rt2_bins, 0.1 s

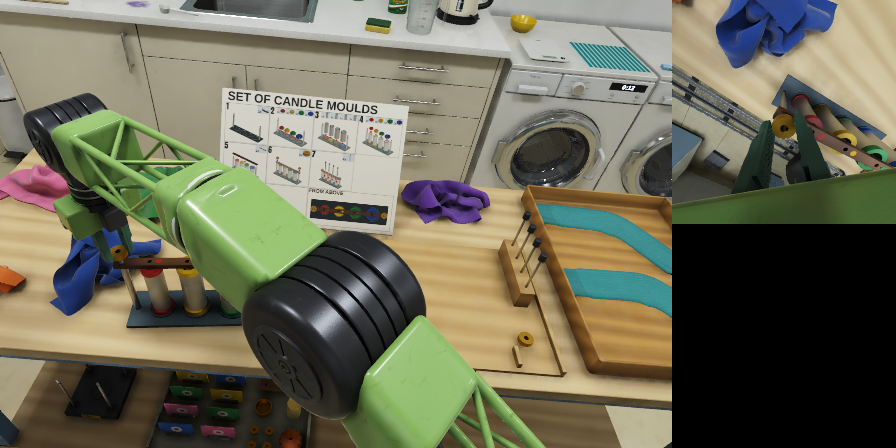R 1093 342 160, 0 0 -100, 31 -95 0, 26. Base. Camera 465 339 760, 60 -42 -68, -52 -85 8

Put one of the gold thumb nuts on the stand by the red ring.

0 128 128 126 128 128 128 216 128 128 128
